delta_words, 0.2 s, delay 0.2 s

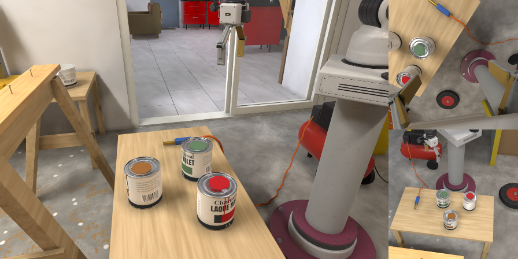R 129 202 903, 0 100 0, 53 0 85, 144. Camera 1092, 0 46 89, 100 0 0

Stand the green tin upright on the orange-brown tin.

R left 4 down 9 near 5 ccw 1 tipleft 1
